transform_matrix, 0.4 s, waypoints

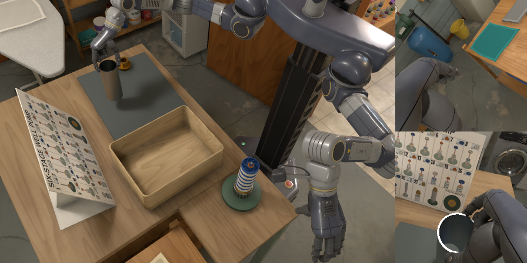R 563 -444 233, 12 40 -91, 96 -28 0, 39, tips 14 10 124, 14 84 126, 6 45 63, -10 43 56, -22 42 51. L 556 436 332, -1 0 -100, -50 -87 0, 96, tips 15 12 123, 21 -106 124, 4 -106 125, -13 -107 122, -28 -104 102. Base. Camera 965 438 1126, -42 -41 -81, -74 67 5
right matrix: 0.256 0.959 0.120 0.563 0.870 -0.283 0.404 -0.444 0.422 0.001 -0.907 0.233; gripper: 0.039; thumb: 0.014 0.010 0.124; index: 0.014 0.084 0.126; middle: 0.006 0.045 0.063; ring: -0.010 0.043 0.056; little: -0.022 0.042 0.051
left matrix: 0.868 -0.497 -0.007 0.556 -0.497 -0.868 0.001 0.436 -0.006 0.002 -1.000 0.332; gripper: 0.096; thumb: 0.015 0.012 0.123; index: 0.021 -0.106 0.124; middle: 0.004 -0.106 0.125; ring: -0.013 -0.107 0.122; little: -0.028 -0.104 0.102
base: 0.000 0.000 0.000

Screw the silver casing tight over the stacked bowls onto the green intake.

right matrix: 0.104 0.994 0.043 0.537 0.900 -0.113 0.421 -0.290 0.424 -0.006 -0.906 0.284; gripper: 0.025; thumb: 0.016 0.037 0.120; index: 0.017 0.057 0.121; little: -0.021 0.041 0.051
left matrix: 0.868 -0.497 -0.007 0.556 -0.497 -0.868 0.000 0.436 -0.006 0.003 -1.000 0.331
